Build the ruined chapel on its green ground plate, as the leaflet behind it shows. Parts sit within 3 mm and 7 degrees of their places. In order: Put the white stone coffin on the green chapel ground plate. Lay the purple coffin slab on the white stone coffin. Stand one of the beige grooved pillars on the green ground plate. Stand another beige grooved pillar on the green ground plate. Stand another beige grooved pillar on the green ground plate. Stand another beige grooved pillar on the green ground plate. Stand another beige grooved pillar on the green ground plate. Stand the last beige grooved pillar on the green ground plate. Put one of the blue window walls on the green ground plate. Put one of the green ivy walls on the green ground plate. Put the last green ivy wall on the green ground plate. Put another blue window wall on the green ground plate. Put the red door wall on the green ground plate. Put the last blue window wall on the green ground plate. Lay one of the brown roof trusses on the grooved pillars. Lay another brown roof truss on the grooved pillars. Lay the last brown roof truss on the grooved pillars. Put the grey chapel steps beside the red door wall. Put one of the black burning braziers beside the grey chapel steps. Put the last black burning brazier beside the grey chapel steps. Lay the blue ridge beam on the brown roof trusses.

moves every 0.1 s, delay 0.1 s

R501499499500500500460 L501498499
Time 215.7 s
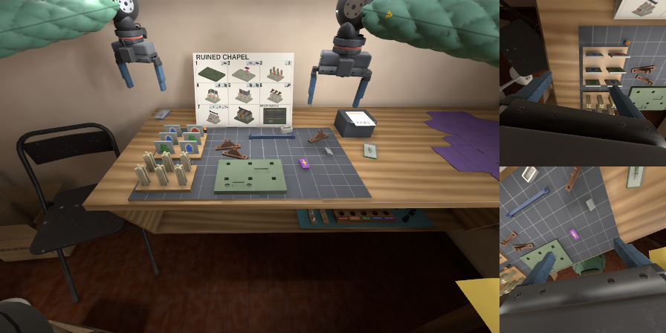C541 R558563389500600500597500478110e655526310 L416563421500600500597500478110e336527324

R499503504500499500460
R495509512500496500460
R491517522500493500460
R489524531500492500477
R487528536501491500500
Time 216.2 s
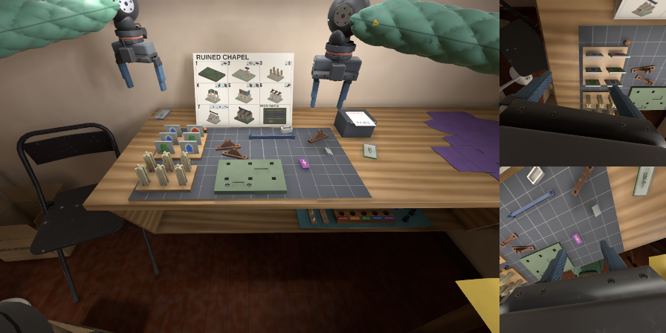C541 R555568396500600499599500484059e652529314 L416563421500600500597500478110e336527325

R486529538501490500500 L501498498
R486528537501489500500
R486529537501489500500e469518527
R486529537501490500500e467515526
R486529537501490500500
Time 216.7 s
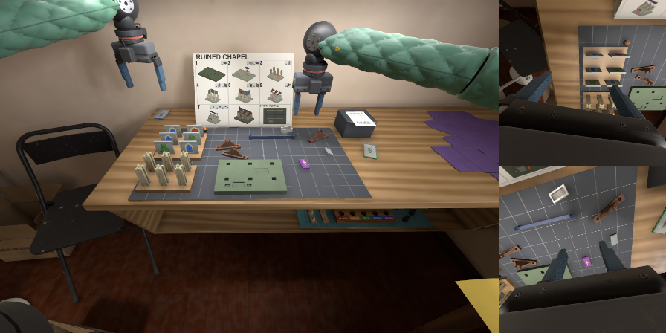C541 R548585416500600500600500503059e639537326 L416563420500600500597500478110e336527324

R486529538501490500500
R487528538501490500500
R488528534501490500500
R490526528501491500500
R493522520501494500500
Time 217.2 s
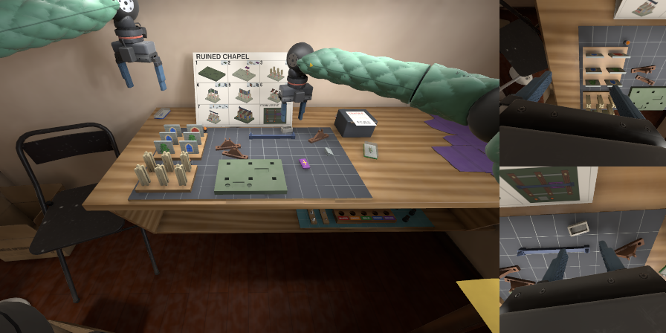C541 R541600435500600500598500521059e624544337 L417563420500600500597500478110e336527324

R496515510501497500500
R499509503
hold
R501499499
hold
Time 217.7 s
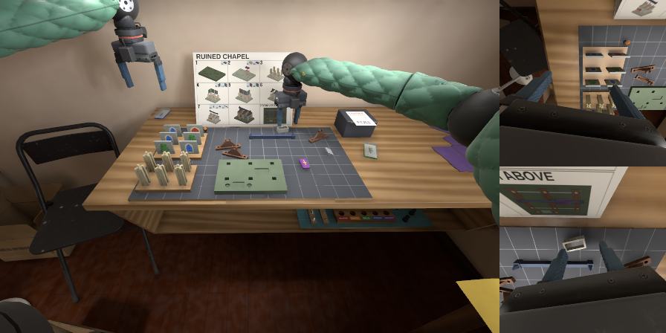C541 R539607440500600500597500525059e618549340 L417563420500600500597500478110e336527324

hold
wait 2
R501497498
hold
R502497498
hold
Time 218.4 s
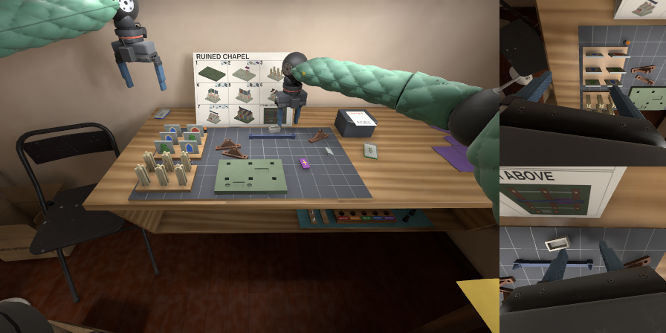C541 R539606440500600500597499525059e618549340 L417563420500600500597500478110e336527324

hold
hold
R490496499
R480493499500499501500
R471493499
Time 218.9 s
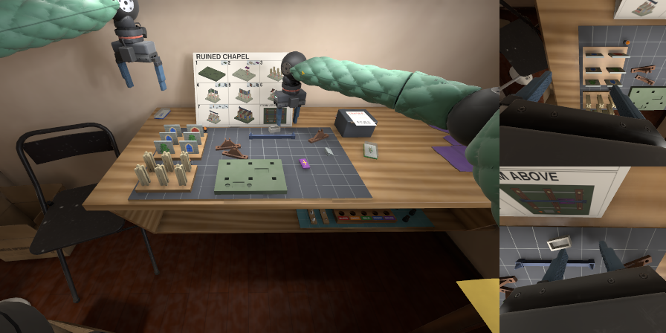C541 R537605440500600500597500525059e618548340 L417563420500600500597500478110e336527324

R472496499
R479501498
R492505498
R499505499
hold
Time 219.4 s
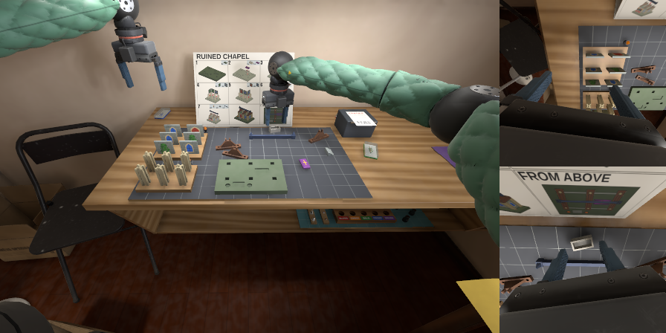C541 R527606440500600500597500526059e611549343 L417563420500600500597500478110e337527324

hold
hold
hold
hold
hold
R501507498499500500500
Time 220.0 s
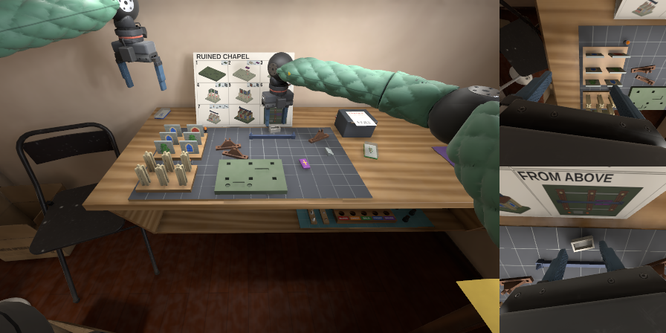C541 R527606440500600500597500526059e610549343 L417563420500600500597500478110e336527324

R501514498
R501516499
R501511499
R501505498
hold
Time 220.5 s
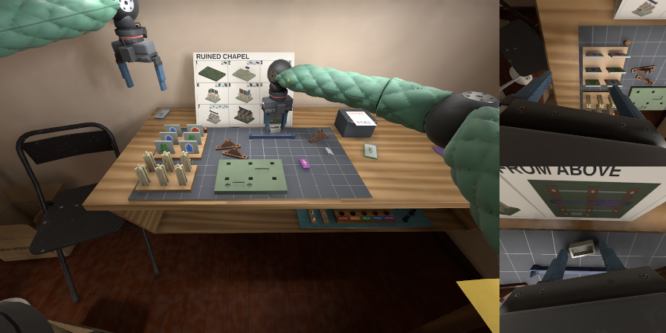C541 R527613440500600499597500526059e610552343 L417563420500600500597500478110e336527324

R501498499
R500499499500500500460
R500499499500500500460
R501498499500500500460
R501498499500500500460
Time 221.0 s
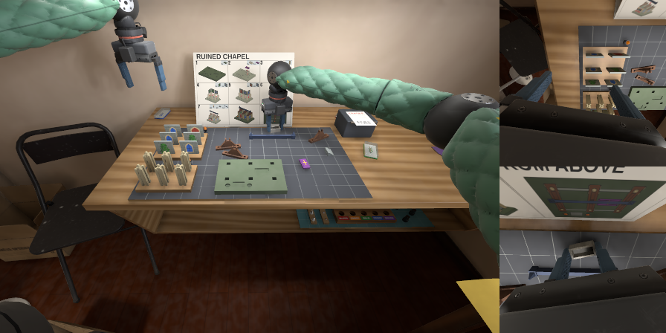C541 R527613440500600499597500526043e610553343 L417563420500600500597500478110e336527324

R501498499501500500490
R500498498501500500490
R501498498500500500490
hold
hold
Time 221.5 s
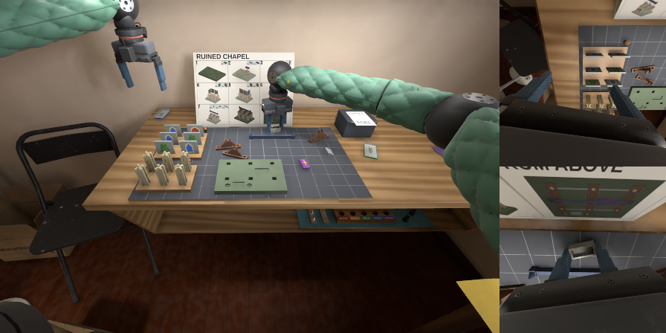C541 R527613440500600499597500526043e610552343 L417563420500600500597500478110e336527324

hold
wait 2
R500487496
R498477490501501500500
R494475474502503501500
R491484457502505501500
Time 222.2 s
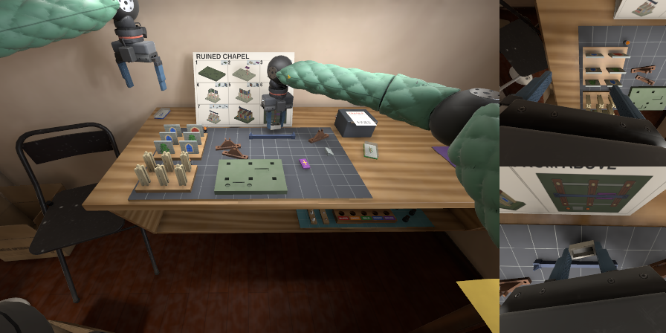C541 R526608437500600500597500525043e611550343 L417563420500600500597500478110e336527324

R490490449502505502500
R488494446502505502500e519498491
R487497446501506502500
R487497445501506502500
R488498446501506502500
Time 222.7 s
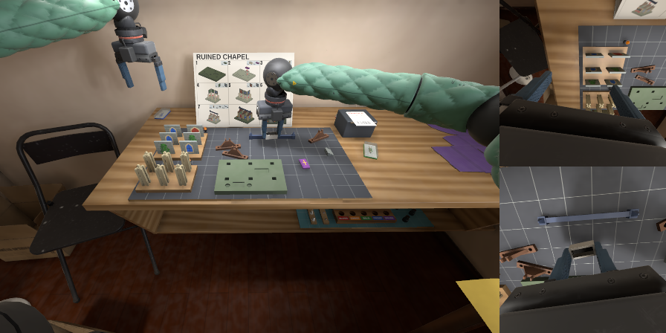C541 R520604411498600505599502515043e624547337 L417563420500600500597500478110e336527324

R487497445502505502500
R487497445502505502500
R488497445502506502500
R489499449501506502500e507501496
R490502456501504502500e503500498
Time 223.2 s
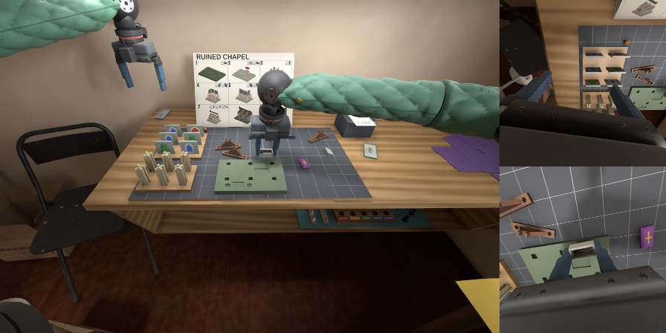C541 R513603383495599509600504505043e633546332 L417563420500600500597500478110e336527324

R493506472e499505501
R497509485500501501500
hold
R501501498
hold
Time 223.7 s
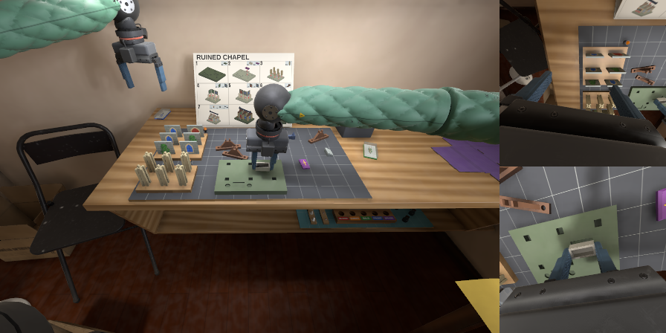C541 R510607373494599510600506502043e634547331 L417563421500600500597500478110e336527324

hold
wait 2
R500503499501501500500
R499506500
R499505499
R500502499
